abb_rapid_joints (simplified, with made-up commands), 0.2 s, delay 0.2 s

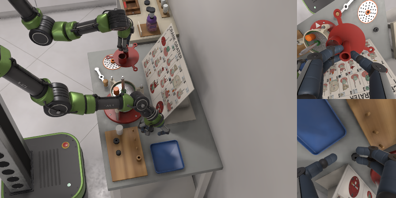R joints -4 20 54 -31 -43 -130, 626 -218 68, 0 0 -100, -88 48 0, 37, tips 0 -28 130, 12 27 130, -12 27 130. L joints -17 15 97 -39 -99 -115, 564 145 281, 0 -1 -100, 52 86 -1, 14, tips 0 15 144, 12 -15 146, -12 -16 146. Torso joints 800. Base. Camera 407 -1062 1570, 13 56 -82, 98 -20 2
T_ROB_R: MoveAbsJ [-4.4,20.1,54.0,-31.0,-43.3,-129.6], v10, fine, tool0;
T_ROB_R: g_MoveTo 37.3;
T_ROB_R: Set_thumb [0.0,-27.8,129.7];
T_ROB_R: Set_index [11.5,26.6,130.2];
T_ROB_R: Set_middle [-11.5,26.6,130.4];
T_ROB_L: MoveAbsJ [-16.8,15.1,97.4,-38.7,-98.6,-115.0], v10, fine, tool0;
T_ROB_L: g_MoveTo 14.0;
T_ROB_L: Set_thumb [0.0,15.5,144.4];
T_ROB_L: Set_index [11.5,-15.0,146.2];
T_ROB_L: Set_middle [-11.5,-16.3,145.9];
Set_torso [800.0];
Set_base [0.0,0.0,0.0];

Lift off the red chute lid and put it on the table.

T_ROB_R: MoveAbsJ [-4.4,20.0,54.0,-31.0,-43.3,-129.6], v10, fine, tool0;
T_ROB_R: g_MoveTo 36.8;
T_ROB_R: Set_thumb [0.0,-27.8,129.8];
T_ROB_R: Set_index [11.5,26.6,129.5];
T_ROB_R: Set_middle [-11.5,26.9,130.8];
T_ROB_L: MoveAbsJ [-13.0,15.0,86.2,-39.2,-93.2,-103.8], v300, fine, tool0;
T_ROB_L: g_MoveTo 0.2;
T_ROB_L: Set_thumb [0.0,4.2,139.5];
T_ROB_L: Set_index [11.5,-6.6,142.6];
T_ROB_L: Set_middle [-11.5,-6.6,142.7];
